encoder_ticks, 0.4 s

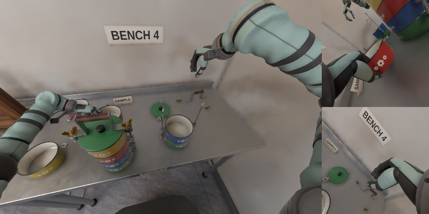R joints 83 81 -39 121 104 -100 86, 506 -231 332, 18 2 -98, 98 9 18, 18, tips 13 24 105, 18 55 105, 4 54 105. L joints 59 43 -29 51 145 -105 -54, 583 224 56, -1 -34 -94, 4 94 -34, 1, tips 12 -30 104, 17 -42 105, 3 -45 105. Torso joints 219. Base. Camera 160 -18 524, 68 -17 -71, -21 -98 3
2989,2968,1607,3421,3232,909,3025,18,13,24,105,18,55,105,4,54,105,2722,2535,1720,2624,3694,852,1438,1,12,-30,104,17,-42,105,3,-45,105,219,0,0,2048

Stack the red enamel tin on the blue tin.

2988,2969,1607,3421,3231,909,3025,18,13,24,105,18,55,105,4,53,105,2759,2562,1717,2737,3702,878,1559,0,14,-42,100,17,-37,103,4,-42,103,219,0,0,2048
